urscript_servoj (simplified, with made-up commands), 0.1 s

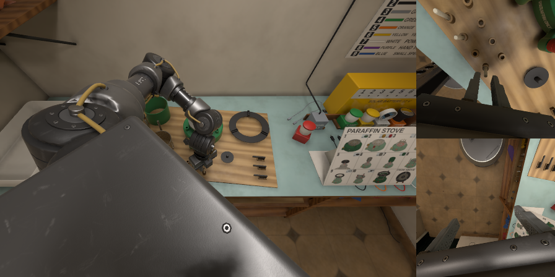R joints 133 43 -113 139 -72 26 -148, 375 -275 444, 0 0 -100, 48 88 0, 110. L joints 66 45 -110 125 -67 -35 66, 317 280 92, 0 0 -100, 99 -17 0, 22. Torso joints 896. Base. Head 43 56. Camera 102 49 780, 41 39 -83, 69 -73 0
right: servoj([2.3214, 0.7554, -1.9759, 2.4206, -1.2596, 0.4486, -2.5860])
right: rq_move(0)
left: servoj([1.1576, 0.7784, -1.9233, 2.1755, -1.1758, -0.6054, 1.1593])
left: rq_move(204)
set_torso([0.896])
set_base([0.000, 0.000, 0.0000])
set_head([0.7585, 0.9703])

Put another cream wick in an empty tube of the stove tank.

right: servoj([2.3217, 0.7546, -1.9755, 2.4206, -1.2593, 0.4491, -2.5851])
left: servoj([1.1487, 0.7783, -1.9224, 2.1648, -1.1669, -0.6092, 1.1457])
set_base([0.000, 0.000, -0.0002])
